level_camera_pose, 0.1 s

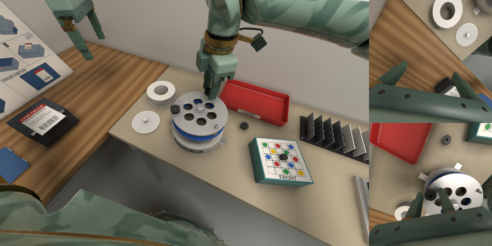R 74 275 305, -1 100 1, 26 1 -97, 37. L -268 202 422, 0 100 0, 6 0 -100, 110. Base. Head 17 56. Camera 408, 0 83 56, 100 0 0
R518569326499600501526501403037 L433551355500600500506500400110 B500500500 E500500

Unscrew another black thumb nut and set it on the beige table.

R518569326499600500483500401009
